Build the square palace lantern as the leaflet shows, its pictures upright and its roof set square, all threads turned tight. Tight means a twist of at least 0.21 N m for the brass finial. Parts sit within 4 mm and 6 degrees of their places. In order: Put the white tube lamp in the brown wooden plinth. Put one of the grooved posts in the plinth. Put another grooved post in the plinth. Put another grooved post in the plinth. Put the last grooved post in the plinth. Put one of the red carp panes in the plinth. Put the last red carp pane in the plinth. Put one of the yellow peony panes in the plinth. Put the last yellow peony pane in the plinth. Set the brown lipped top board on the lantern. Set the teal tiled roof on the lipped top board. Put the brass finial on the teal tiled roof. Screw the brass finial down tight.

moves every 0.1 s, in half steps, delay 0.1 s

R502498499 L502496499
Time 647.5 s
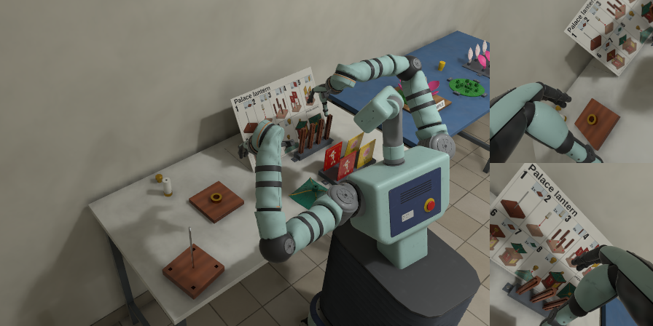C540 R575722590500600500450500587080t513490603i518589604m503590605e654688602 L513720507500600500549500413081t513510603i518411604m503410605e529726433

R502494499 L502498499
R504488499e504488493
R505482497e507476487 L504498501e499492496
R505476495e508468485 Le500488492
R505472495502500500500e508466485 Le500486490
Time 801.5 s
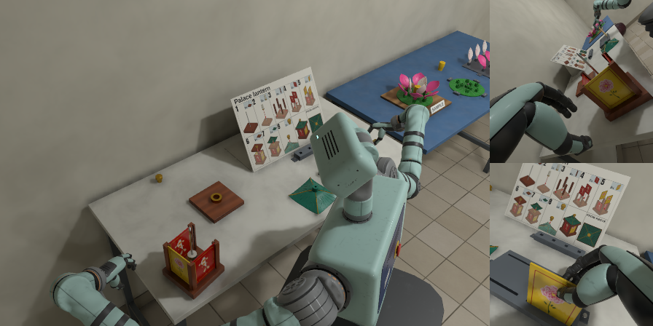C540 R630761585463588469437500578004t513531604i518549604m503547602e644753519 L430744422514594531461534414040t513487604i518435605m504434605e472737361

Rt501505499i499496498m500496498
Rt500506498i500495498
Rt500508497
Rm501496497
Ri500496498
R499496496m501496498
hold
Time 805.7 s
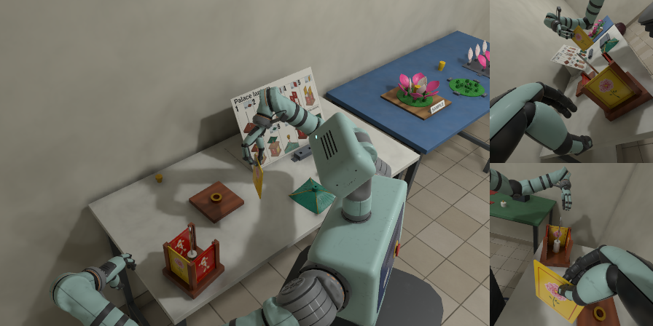C540 R515724512527586456410506457000t514534604i518545603m504544601e584730553 L429744422514594531461534414040t513487604i518435605m504434605e472737361

R416476404500468500500e365480454
R416474402500466502500e370474441
R418474403500466502500e377470428
R418476403500468502500e384464415
R418480403501468502500e393460405
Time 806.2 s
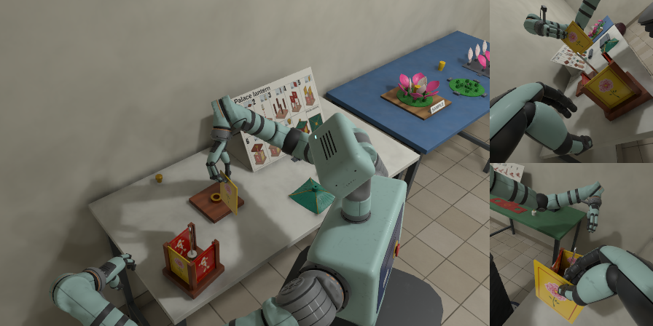C540 R491718487541585467429508430000t514534604i518545603m504544601e548723540 L429744422514594531461534414040t513487604i518435605m504434605e472737360

R421492406501468502500e405460396
R429506416500470502500e424466396
R458524449500482502500e459492431
R490538483501496502500
R504526501
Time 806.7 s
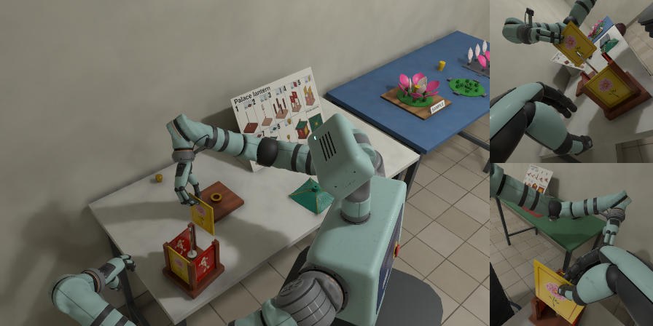C540 R474720468549585478447508415000t514534604i518545603m504544601e526714516 L429744421514594531461534414040t513487604i518435605m504434605e472737360

hold
hold
hold
R502504499500498500500
R504508501498498500500
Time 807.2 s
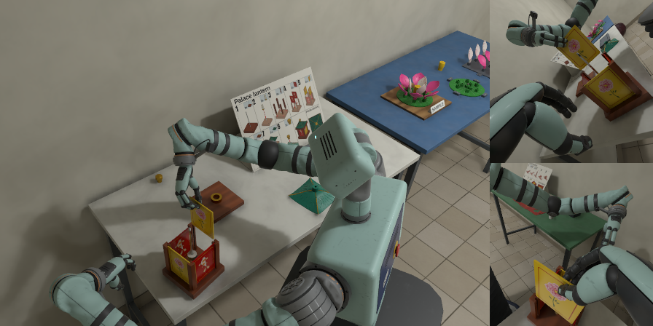C540 R474723467547585478447508416000t514534604i518545603m504544601e527717516 L429744422514594531461534414040t513487604i518435605m504434605e473737360

R503506503
hold
hold
R504496499
hold
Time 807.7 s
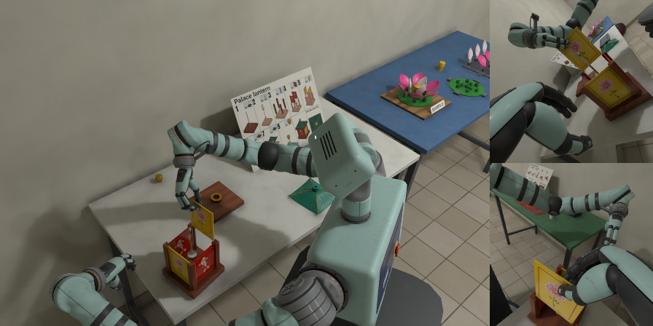C540 R474725468548585478447508415000t514534604i518545603m504544601e527718516 L429744422514594531461534414040t513487604i518435605m504434605e472737360

R504496501500498500500
R505496503
hold
hold
hold
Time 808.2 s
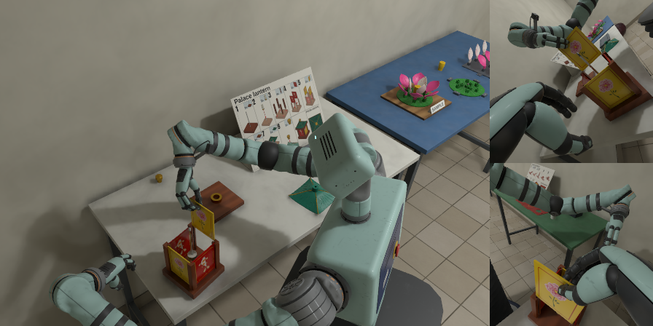C540 R474725468548585478448508415000t514534604i518545603m504544601e527718516 L429744422514594531461534414040t513487604i518435605m504434605e472737360

hold
hold
R505498503
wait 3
R502504500
R502510500
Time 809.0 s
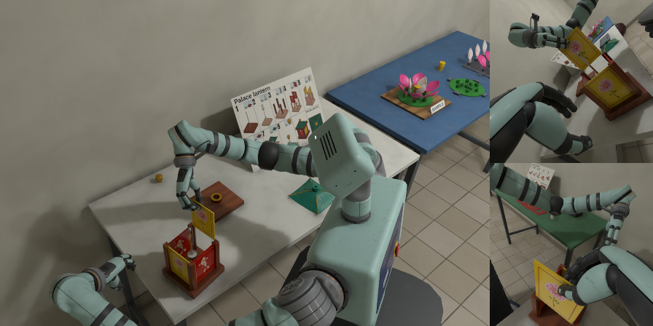C540 R474725468548585478448508415000t514534604i518545603m504544601e527718516 L429744422514594531461534414040t513487604i518435605m504434605e472737360

hold
hold
hold
R504512501
R504530501
